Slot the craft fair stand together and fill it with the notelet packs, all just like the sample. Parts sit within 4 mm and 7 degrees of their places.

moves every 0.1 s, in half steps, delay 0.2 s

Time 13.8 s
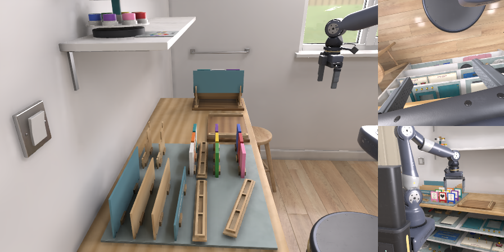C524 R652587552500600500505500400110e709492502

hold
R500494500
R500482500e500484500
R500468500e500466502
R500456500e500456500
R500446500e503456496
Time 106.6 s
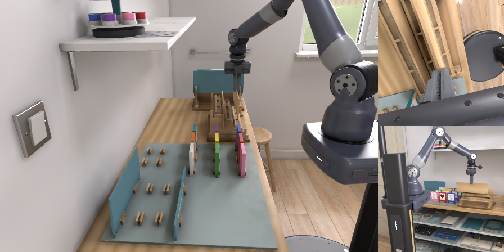C524 R554596562500600499600500493004e596489507

R497542506
R500526500
R502512498
hold
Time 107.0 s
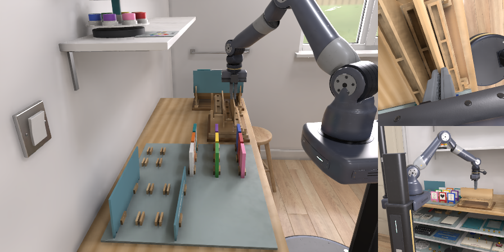C524 R553607569500600499600500493004e592497515

hold
hold
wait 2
R499498496
R499498494
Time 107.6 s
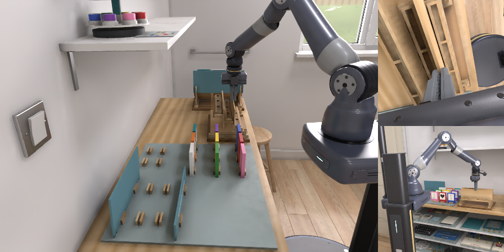C524 R553609569500600499600500493004e591498515

hold
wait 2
R500500500
R498502502
R496504501
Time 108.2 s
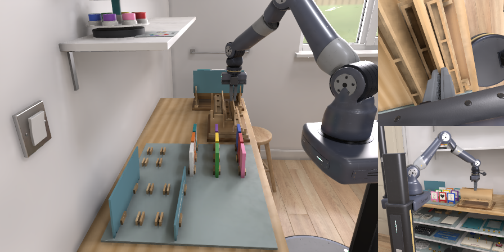C524 R553609568500600499600500493004e591497515

R498506500
R500508498
R500510498
R500510498
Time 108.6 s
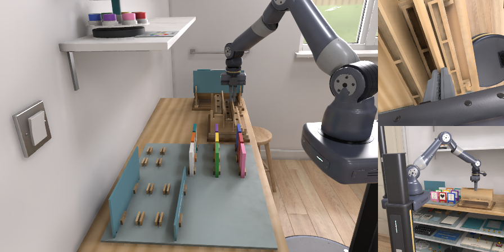C524 R552610569500600499600500493004e591498516

R500508500
R500510500
R500510500
R500512498
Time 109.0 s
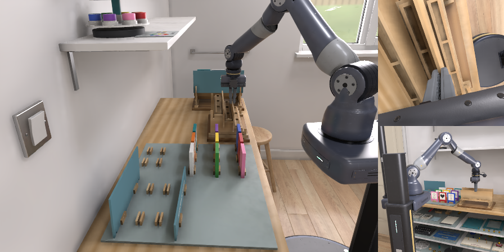C524 R552612569500600499600500493004e590500516

R500512498
R500514498
R500514498
R500514498
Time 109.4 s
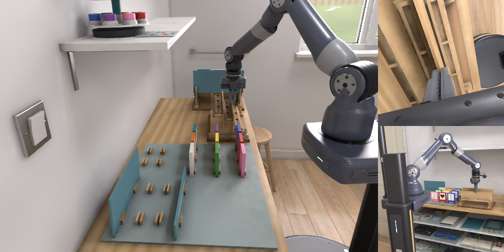C524 R552614569500600499600500493004e590500517

R500514498
R500500500
hold
hold
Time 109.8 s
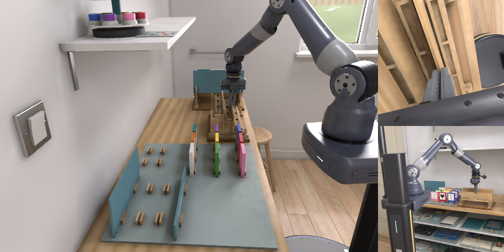C524 R552616569500600499600500493004e589501518

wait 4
R502496498
R502494498
R502492498502500502500
R502492500
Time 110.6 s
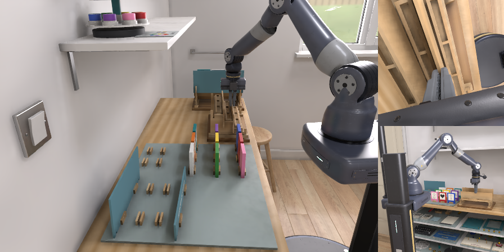C524 R552615569500600499600500493004e589501518

R502492500
hold
R500498498
hold
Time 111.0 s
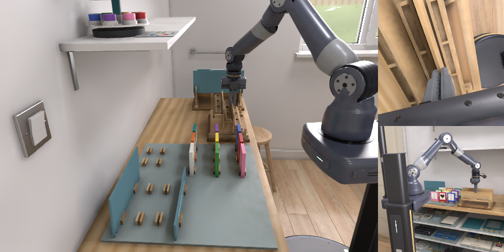C524 R552614569499600499600501493004e590500517

hold
hold
hold
R501500496
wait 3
R500502498
R500506498
R500510498
R500512498
R500512498
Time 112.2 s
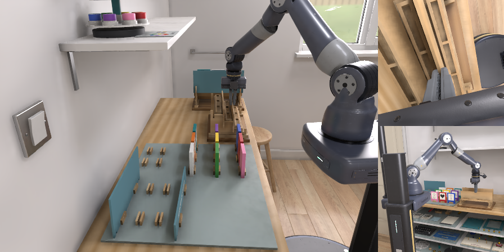C524 R552614569499600500600501493004e590500517

R500512498502498498500
R500514498
R500514498
R500508500
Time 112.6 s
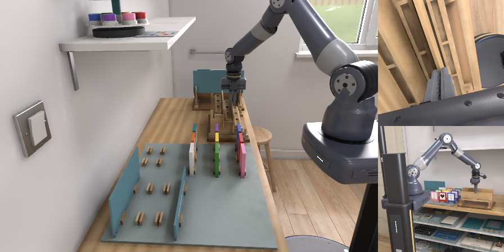C524 R552615569499600500600501493004e589501517

hold
hold
R500506500
R502508498500500502500
R502512498
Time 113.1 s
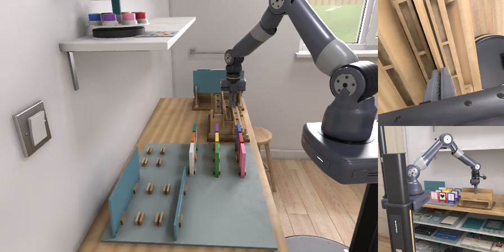C524 R552617569500600500600500493004e589501518

R502516498
R502516498
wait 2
R500508498
R500502500500500498510
R500500500500500500509
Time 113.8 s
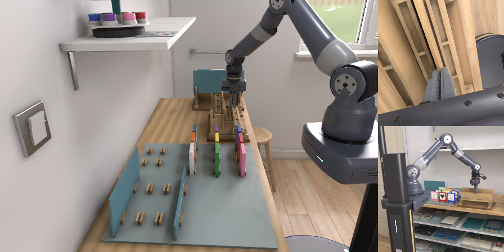C524 R552617569498600500600502493004e589502518

R500500500502500500500
hold
hold
hold
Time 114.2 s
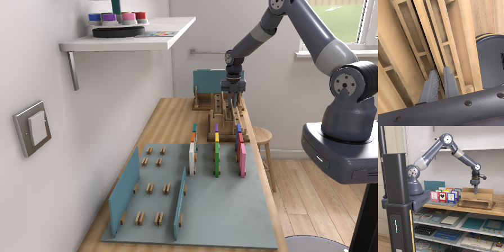C524 R552617569499600500600501493013e589502518

R500486498
R500472498
R501468494
R501474484500500500506
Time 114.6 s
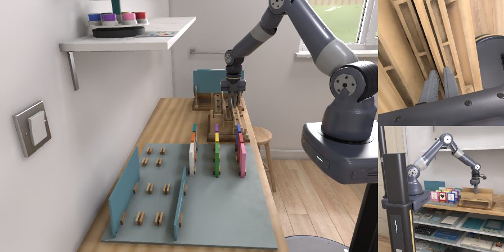C524 R552616569499600500600501493013e589501517

R498478461
R496482437
R493484414
R492486399
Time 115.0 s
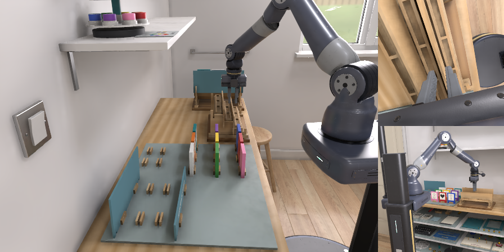C524 R552611565499600500600501493019e591496513

R491490393
R489494391
R489496391
R487496391498500500500
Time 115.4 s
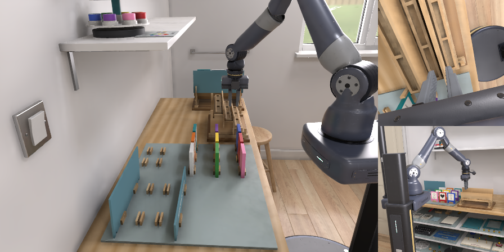C524 R550608544499600501600501493019e591488502

R482498394
R480500396
R476502393
R474502395
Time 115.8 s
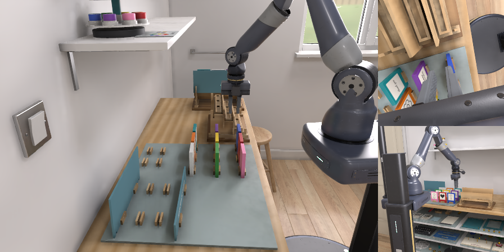C524 R547607521499600500600501493019e590482489

R470504396
R466506397
R459508398
R455510400
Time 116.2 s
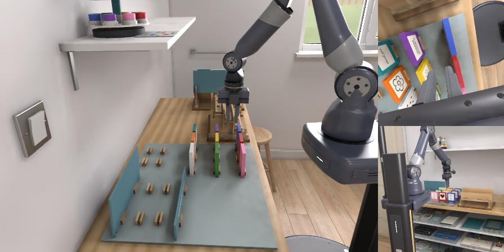C524 R542608497500600501600501493019e587480478

R453512403
R450512407
R446514408
R441518410
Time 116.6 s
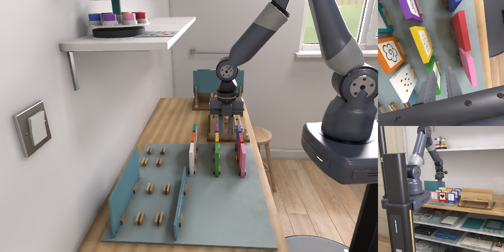C524 R532610475500600501600500493019e581482468

R439520411
R437524413498500500500
R436526417
R435530415
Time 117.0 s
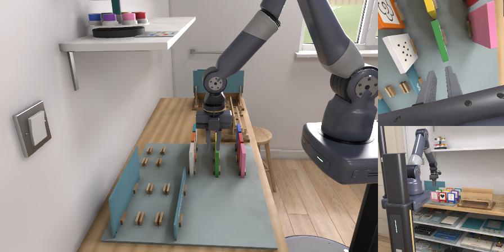C524 R520614455500600500600500493019e572488458

R434530417
R436528421498500502500
R444526432
R456522446
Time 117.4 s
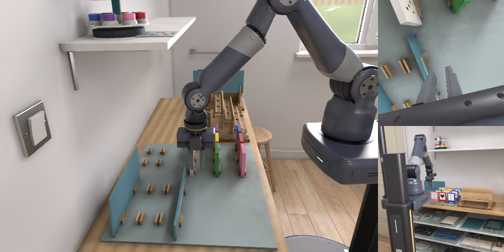C524 R506620436501600500600499493019e562499447

R473516467
R486510484
hold
R500500500
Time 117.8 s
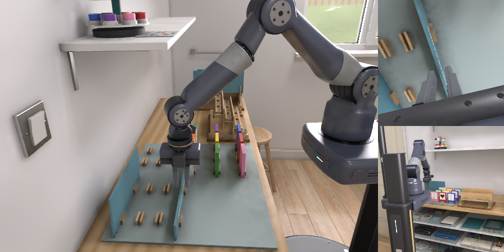C524 R496626423500600499600500493019e555509441

hold
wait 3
R503496505
hold
R503496505
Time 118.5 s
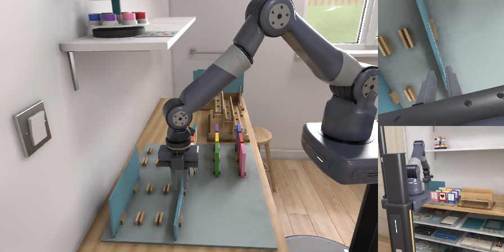C524 R495626423500600499600500493019e555510440

hold
hold
R502518500
R500534500
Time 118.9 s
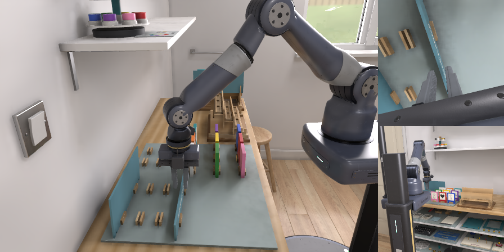C524 R496626423500600499600500493019e555509441

R500532500
R502520500
hold
R502502502
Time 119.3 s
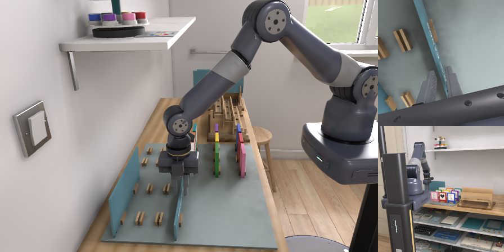C524 R495632423500600499600500493019e553513440

hold
R502498502500500500481
hold
hold
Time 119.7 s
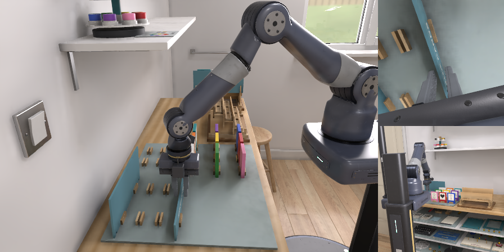C524 R495633423500600499600500493018e552514440

hold
hold
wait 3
R502484500
R502468500
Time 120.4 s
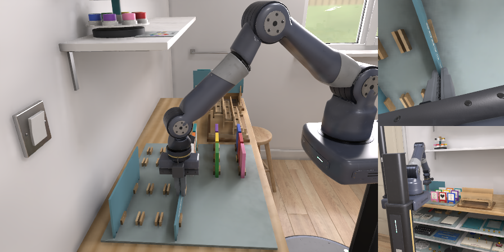C524 R495633423500600499600500493004e553514440

R502452500
R502442502
R502432502
R502428502
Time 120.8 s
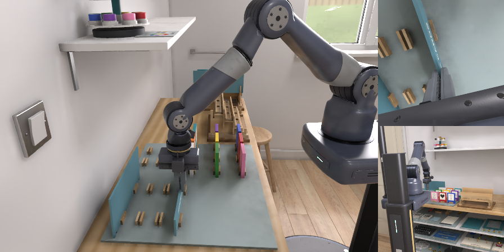C524 R495627423500600499600500493004e555510440

R505426505
R512430512
R528438527
R542446543
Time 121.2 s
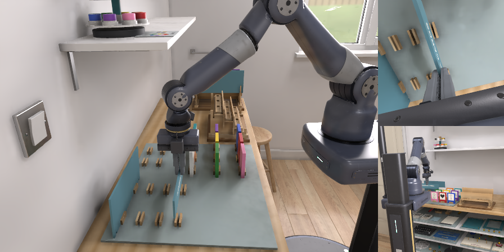C524 R496612423500600499600500493004e561502442

R557458562
R566468571
R569478576
R570484580
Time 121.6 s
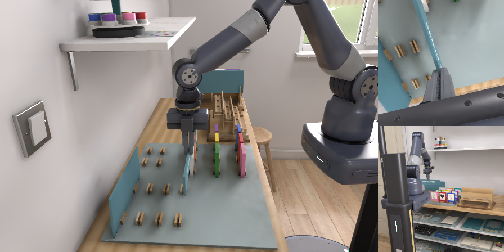C524 R504601432500600499600500493004e570491448

R570490580
R568496580
R566500581
R564502581
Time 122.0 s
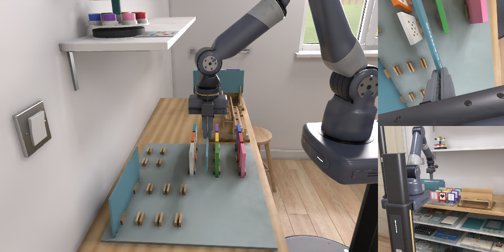C524 R518597449500600499600500493004e581482456

R564504585
R559504586
R557506588
R555506590
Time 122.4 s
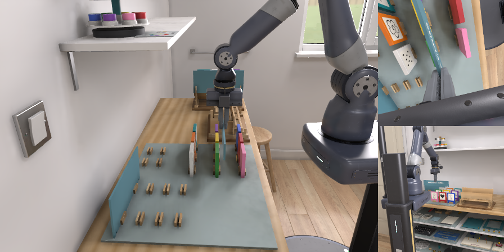C524 R532598467500600499600500493004e590477463

R548506591
R546506592
R542504596
R539500597
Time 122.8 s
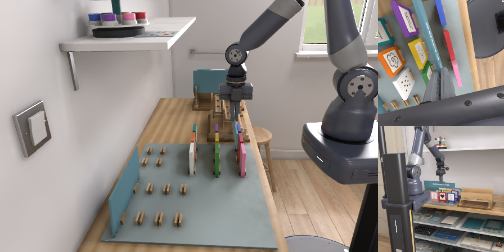C524 R543599487500600499600500493004e595475471

R535498599
R531500598
R527502599
R525502601
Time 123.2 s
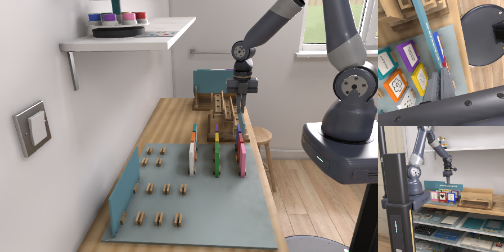C524 R552600508499600499600500493004e598476480

R524506603
R523512601
R520520602
R519528600
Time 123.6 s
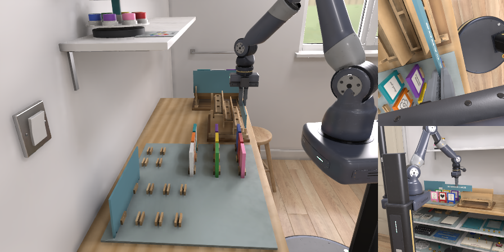C524 R557601530500600499600500493004e598479491

R517536600
R515540598
R513542585
R510542566
